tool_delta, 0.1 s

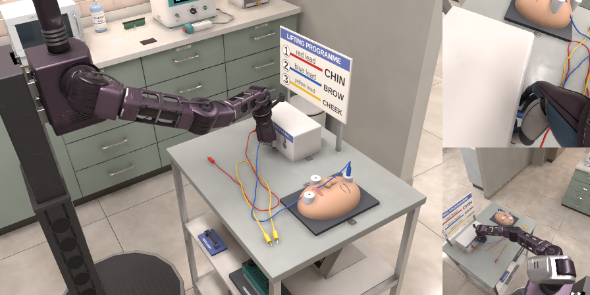R 108 897 1320, 8 77 63, 15 62 -77, 14, tips 13 21 90, 14 58 92, 5 37 63, -8 34 55, -18 33 50. Base. Camera 938, -4 57 82, 100 8 0

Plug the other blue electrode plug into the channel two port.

R502502492500499499497t502503499i501497499m500500499r500500499l500500500 B500500500
